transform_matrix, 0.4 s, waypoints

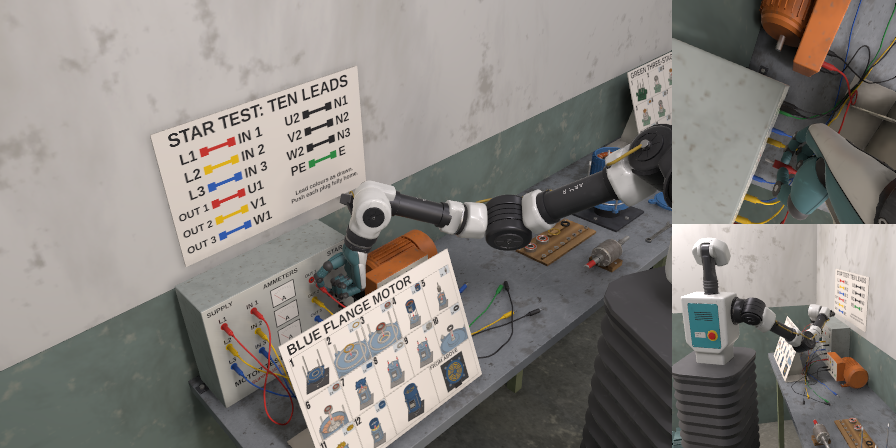R 624 -401 204, 88 8 -47, -45 -12 -88, 0, tips 18 36 105, 20 55 108, 7 46 62, -10 44 55, -22 42 51. Base. Camera 763 639 1004, -15 -84 -52, -97 24 -9
matrix: 0.126 -0.455 0.882 0.624 -0.989 -0.125 0.077 -0.401 0.075 -0.882 -0.466 0.204; gripper: 0.000; thumb: 0.018 0.036 0.105; index: 0.020 0.055 0.108; middle: 0.007 0.046 0.062; ring: -0.010 0.044 0.055; little: -0.022 0.042 0.051
base: 0.000 0.000 0.000

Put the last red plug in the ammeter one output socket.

matrix: 0.126 -0.455 0.881 0.625 -0.989 -0.125 0.077 -0.407 0.075 -0.882 -0.466 0.204; thumb: 0.019 0.044 0.101; index: 0.021 0.047 0.103; ring: -0.011 0.043 0.055; little: -0.022 0.041 0.050
